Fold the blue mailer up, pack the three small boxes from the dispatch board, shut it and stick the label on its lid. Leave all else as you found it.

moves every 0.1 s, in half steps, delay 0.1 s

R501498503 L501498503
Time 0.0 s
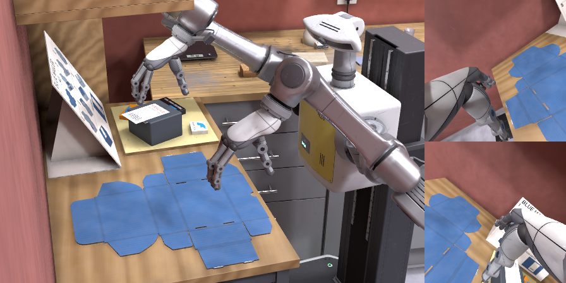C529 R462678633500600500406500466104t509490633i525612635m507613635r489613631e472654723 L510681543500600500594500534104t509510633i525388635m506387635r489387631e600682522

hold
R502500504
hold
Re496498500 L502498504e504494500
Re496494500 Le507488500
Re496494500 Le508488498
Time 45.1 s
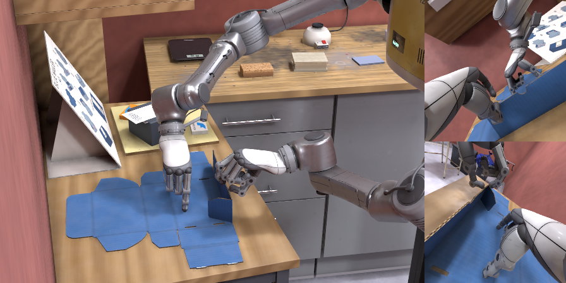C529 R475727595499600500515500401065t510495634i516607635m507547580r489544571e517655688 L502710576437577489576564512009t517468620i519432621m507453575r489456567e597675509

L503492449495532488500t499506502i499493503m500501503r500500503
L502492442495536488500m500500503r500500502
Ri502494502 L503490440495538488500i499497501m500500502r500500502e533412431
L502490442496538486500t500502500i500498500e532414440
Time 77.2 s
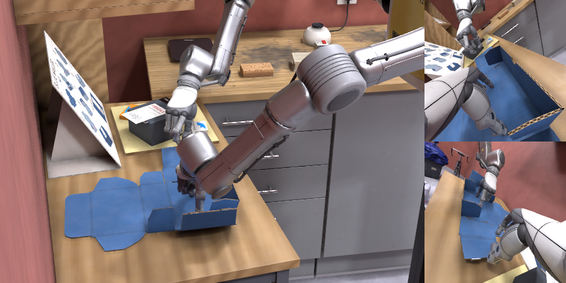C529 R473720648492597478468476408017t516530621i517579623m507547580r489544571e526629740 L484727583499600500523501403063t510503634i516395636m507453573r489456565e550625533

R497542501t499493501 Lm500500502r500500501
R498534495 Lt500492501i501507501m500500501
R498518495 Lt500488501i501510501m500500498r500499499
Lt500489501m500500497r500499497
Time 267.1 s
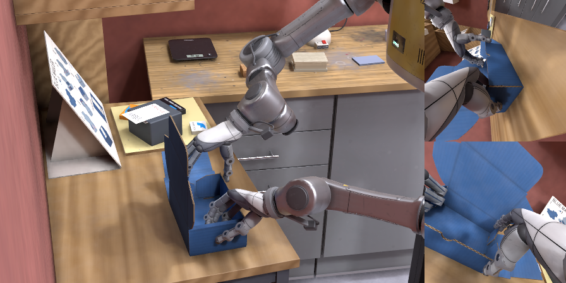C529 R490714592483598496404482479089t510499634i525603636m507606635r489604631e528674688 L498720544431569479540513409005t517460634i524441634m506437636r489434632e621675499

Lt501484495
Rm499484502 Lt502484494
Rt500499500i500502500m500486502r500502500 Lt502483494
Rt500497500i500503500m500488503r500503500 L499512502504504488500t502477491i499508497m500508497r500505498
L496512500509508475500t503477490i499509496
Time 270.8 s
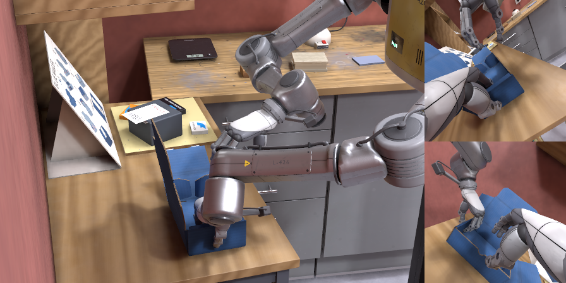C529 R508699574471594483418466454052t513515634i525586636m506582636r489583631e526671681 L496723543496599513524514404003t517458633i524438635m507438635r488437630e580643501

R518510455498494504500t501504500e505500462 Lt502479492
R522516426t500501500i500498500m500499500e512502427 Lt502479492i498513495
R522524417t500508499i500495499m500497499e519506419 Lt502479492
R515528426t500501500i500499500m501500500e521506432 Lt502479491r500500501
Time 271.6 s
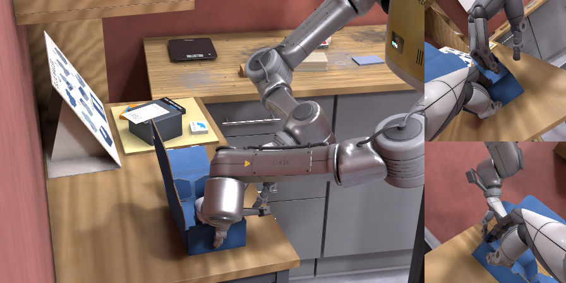C529 R513709554470594482419465452044t514521634i525581636m506581635r489582631e532674662 L496723543497599513524514404003t517458633i524438635m507438635r488437631e580643501

Lt502479492
Lt502479491
Lt502480491i499512495
R499500502 Lt501483493i499510496m500505498r500501500
R499504502 Lt501486495i500508497
R502506501 Lt500488496m500504499
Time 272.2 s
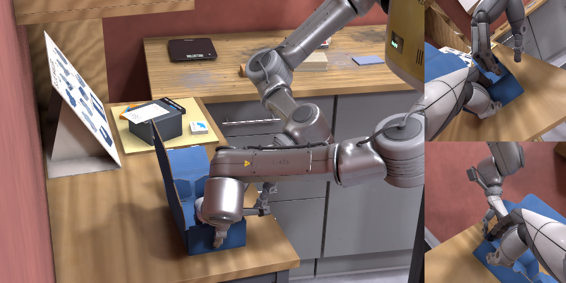C529 R513710554470594482419465452044t514521634i525581636m506581635r489582631e532675663 L496723543497599513524514404004t517458633i524438635m507438635r488438631e580643501

R502506501 Lt500489497i499507498
R501506503 Lt500490497m500503499
R501506503 Lt500490497i499506498
L504502505t500490497
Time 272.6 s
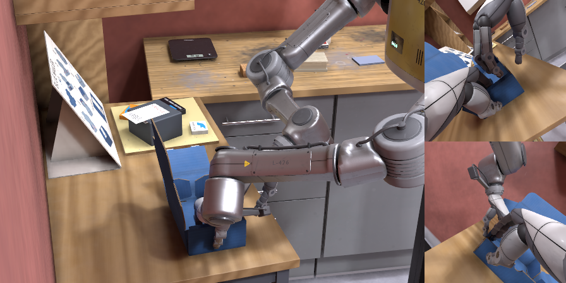C529 R513712554470594482419465452044t514521634i525581636m506581635r489582631e533675663 L496724543497599513524514404004t517459633i524438635m507438635r488438631e580644501

L504494505496500498500t500490497r501500500
L503486506t500490497
R501500503 L503478506496502498500t500490497
L503474504t501490496i499505498m499502499r499501500
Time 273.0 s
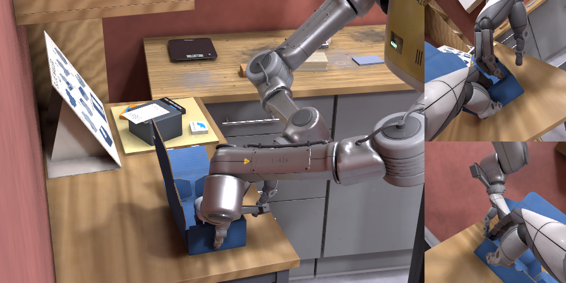C529 R513712554470594482420465452044t514521634i525580635m506581635r489582631e533675663 L496722543498599511524512404005t517460634i524438635m507438635r489438631e580642501

L503472504496502500500t501489496m499503499
L503472504t501490497
Ri500501500 L501472503496500498500
Ri500502500 L501474503496502498500t501490497i500506498r501502499e489482503
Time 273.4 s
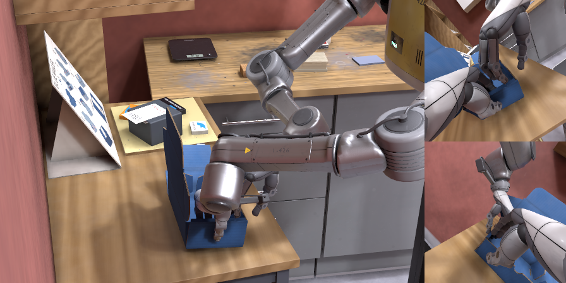C529 R513711553469593481420464452044t514521634i525580635m506581635r489582631e533675663 L496717543499600508523508403005t517459634i524438635m506438636r488437631e580638500

L501476503496502500500t501490496e490482501
Ri500502501 L503484504t501490496e495492502
L503492504t501490497r500501500e491498504
R498492504 Lt501490497
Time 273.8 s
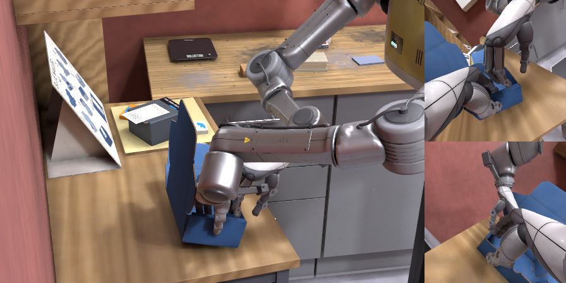C529 R513711553469593481420464452044t514521634i525581635m506581635r489582631e533675663 L496714543499600506522507403005t517459633i525438635m506438636r489438631e579635499

R499474506t500499500i500502501 L501498503t501490497
R499460511 Lt501490497
R502456517m500501500e484480505 Lt501490497r500502499
R504464527500502500500t500497500i500501499m500503500r500503500 Lt501490497
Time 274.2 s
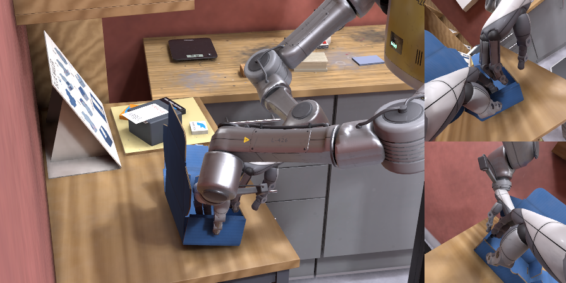C529 R513705555470594482419465452046t514520634i525583636m506581635r489582631e530673664 L496714543499600507522507403005t517459634i525438635m506438636r489438631e579635499

R501476537501504498500t500499500i500499499m500501500r500501500 Lt501490497
R499486545502506496500t499497500i500503500m500503500r500503500 Lt501490496r500501500
R499488545t500499500i500501500m500501500r500501500 L503498504t501490496
R498488546503504499500t499496500i500504500m500504500r500504500e490496531 Lt501490497
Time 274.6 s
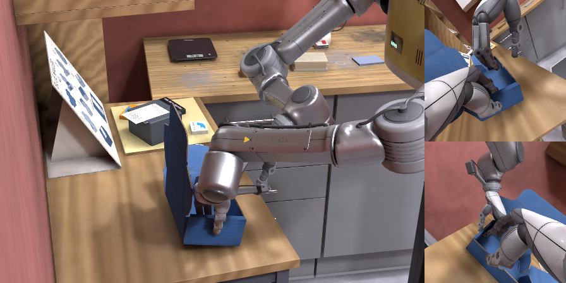C529 R513701563471594483418466455050t513518634i525584636m506584635r489584631e529673670 L496714543499600507522507403005t517459634i525438635m506438636r489438631e579635499

R499488545503506499500t500499500i499500500m501500500r500501500e489494528
R500488546502506496500t499497500i500503500m500503500r500503500
R500488546502504496500t500499500i500501500m500501500r499500500
R492490539502506496500t499496500i500504500m500504500r500504500
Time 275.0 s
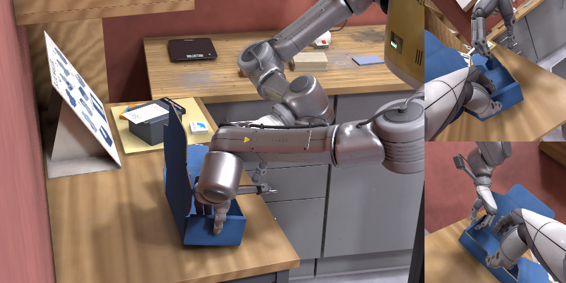C529 R512698572472595485416468457055t513515634i525586635m507587635r489587631e527673677 L496714543499600507522507403005t517459634i525438635m506438636r489438631e579635499

R482498529502508496500t500499500i500501500m500501500r500501500
R477502522503508495500t499497500i500503500m500503500r500504500 L504498502495500509500
R478500520503508495500t500499500i500501500m500501500r500501500 L505498503490500522500
R479500523503508495500t499496500i500504500m500504500r500504500e492490511 L510498503488498530500
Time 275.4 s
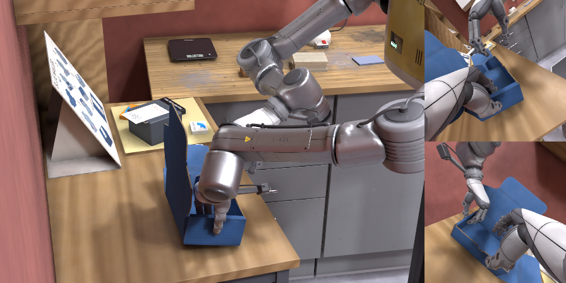C529 R508698578474596488412472461061t512512634i525589635m507589635r489590631e527673680 L496714544494600504522505403005t517459634i525438635m506438636r489438632e582634497

R479500523502508496500t500499500i500501500m500501500r500501500 L512498504489498533500
R477500522502508496500t499497500i500503500m500503500r500503500 L509498505486498534500
R477500522503508495500t500499500i500501500m500501500r500501500 L508500507486498534500
R477500522503508495500t499496500i500504500m500504500r500504500 L507502504487500532500
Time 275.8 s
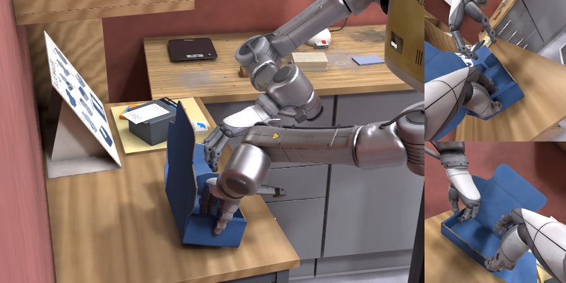C529 R502699583478597492409476466067t512510634i525592635m507593635r489593631e526671683 L497714544468595493523501403005t517459634i525438635m506438636r489438632e590632491

R477500522500508496500t500499500i500501500m500501500r500501500 L507502504487500532500
R478500520500508496500t499496500i500503500m500503500r500503500 L508502507488500535500
R478500520503508495500t500499500i500501500m500501500r500501500 L510502507488500535500
R478498520503508495500t499496500i500504500m500504500r500504500 L510504507488500535500
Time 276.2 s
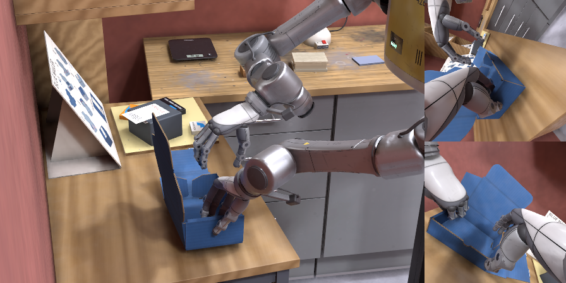C529 R498699586481598493406480471072t511507634i525595636m507595635r489596631e526671685 L497715544449585486523498403005t517459634i525438635m506438635r489438631e600639488

R478500520503508495500t500499500i500501500m500501500r500501500 L509504505489498533500t501489496r500502499
R478502520502508496500t499496500i500504500m500504500r500504500e493490508 L505502503496494525500
R479504518500508496500t500499500i500501500m500501500r500501500 L500500500506488515500
R480516516500506496500t499496500i500505500m500505500r500504500 L498500499511484508500
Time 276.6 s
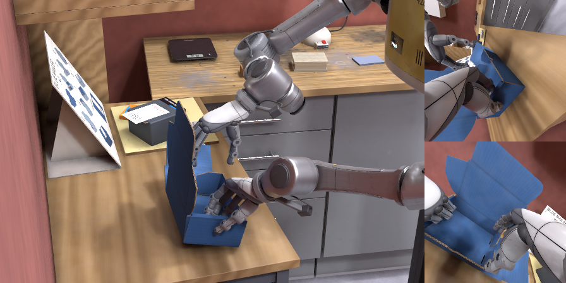C529 R493700590484599496404484477078t511504634i525598636m507598635r489599631e525669687 L497715544434573481526498403005t517459634i525439635m506438635r489439631e610654489

R482534513t499493500i500507500m500507500r500507500 L500498500512482507500
R486542508t498490500i500509500m500510500r500510500 L502498501513484505500
R492540507t498490499i500510499m500510500r500510500 L502498501513484505500
R495530504r500507500 L500498500509488505500
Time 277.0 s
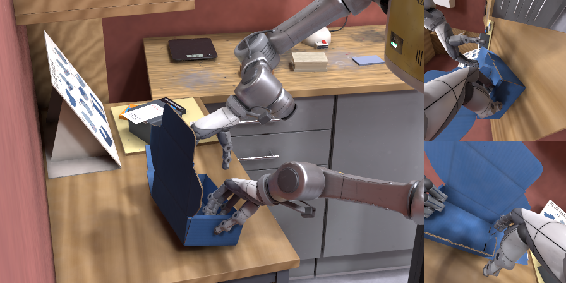C529 R489707592486599497403486478097t509494634i525608636m507608636r488608632e527672688 L497714544434573481537509408005t517459634i525438635m506438636r489438631e616664493

R499520502t500499500i500501500m500501500r500501500 Lt501489496r500501500
R501514503
R501508503t500502501i500497501m499500500r501500500
R503504504t501503500i500497500m500497500r500498500
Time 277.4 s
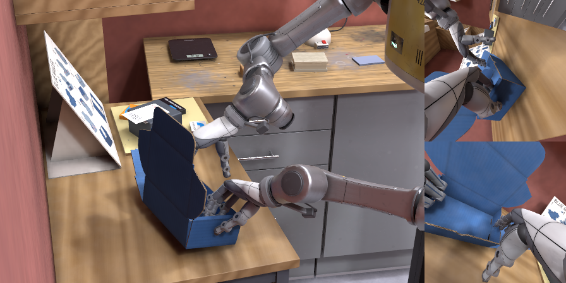C529 R488712592486599497403486478103t509491634i525611635m507611636r488611632e528674688 L497715544434573480541512409005t517459633i525438635m506438636r489437632e617666494

R503502504t500503501i500497501m500499500r500495500
R503504504t500507502i500496501m500497500e496494498
R501506503t500508502i500495501m500496500r500496500
R501506503t499506501 Lt501490497m500504498r500503499
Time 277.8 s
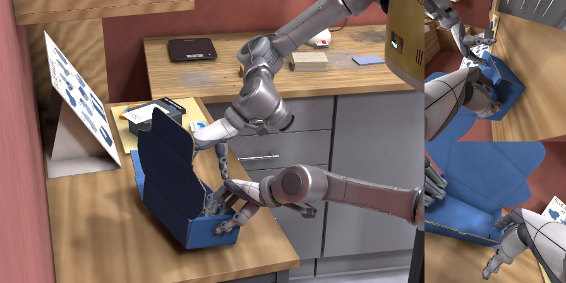C529 R488713592485599497404485478095t510497635i525606637m507612635r489607631e527673689 L497714544434572480541512409005t517459633i525438635m506438636r489437632e617666494

R503508504t499506501i500497500m500494501r500498500
R503510504t499504500
R504512505t499503500
R504512505t498501500
